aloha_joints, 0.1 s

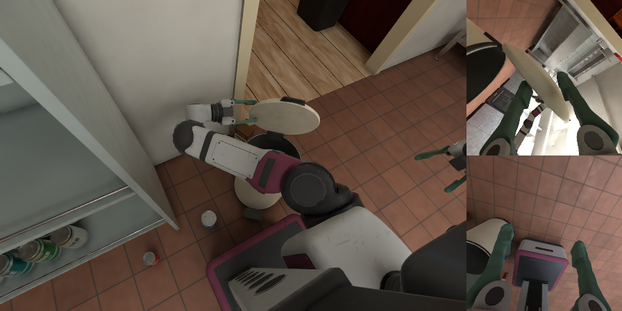R joints 90 -8 26 -164 108 -148, 520 84 547, 0 0 -100, 0 -100 0, 100. L joints -59 64 73 22 75 0, 171 558 469, 95 -30 -12, 31 76 57, 44. Torso joints 265. Camera -173 164 1134, 26 36 -90, 88 -47 7
[-1.026, 1.111, 1.275, 0.379, 1.305, -0.007, 0.44, 1.570, -0.146, 0.455, -2.859, 1.881, -2.588, 1.00, 0.265]

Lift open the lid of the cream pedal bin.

[-1.023, 1.149, 1.259, 0.384, 1.281, 0.098, 0.44, 1.572, -0.147, 0.452, -2.858, 1.879, -2.589, 1.00, 0.265]
